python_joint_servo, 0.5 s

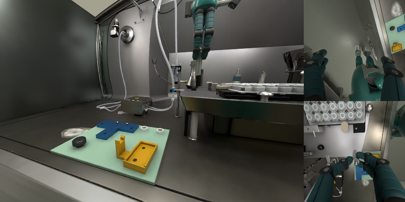R joints 90 108 -53 119 -60 106 101, 298 -384 1163, 0 -1 -100, -47 88 -1, 5, tips 0 -11 145, 12 12 146, -12 10 146. L joints 115 65 -60 94 -62 115 -26, 397 189 1249, 0 0 -100, 0 -100 0, 126, tips 0 75 145, 12 -74 147, -12 -74 147. Torso joints 482. Base. Head -45 12. Camera 174 -66 1092, 69 -69 -21, -71 -71 0
right.servo_j([1.572, 1.890, -0.917, 2.072, -1.050, 1.844, 1.755])
right.gripper.move(0.005)
right.move_thumb(0.000, -0.011, 0.145)
right.move_index(0.012, 0.012, 0.146)
right.move_middle(-0.012, 0.010, 0.146)
left.servo_j([1.999, 1.138, -1.047, 1.646, -1.081, 2.012, -0.456])
left.gripper.move(0.126)
left.move_thumb(0.000, 0.075, 0.145)
left.move_index(0.012, -0.074, 0.147)
left.move_middle(-0.012, -0.074, 0.147)
torso.move(0.482)
base.move(0.000, 0.000, 0.000)
head.move(-0.785, 0.208)

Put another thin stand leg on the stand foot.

right.servo_j([1.525, 2.117, -1.078, 1.808, -1.148, 1.842, 1.225])
right.gripper.move(0.000)
right.move_thumb(0.000, -0.003, 0.141)
right.move_index(0.012, 0.005, 0.143)
right.move_middle(-0.012, 0.003, 0.143)
left.servo_j([1.998, 1.138, -1.048, 1.647, -1.082, 2.012, -0.456])
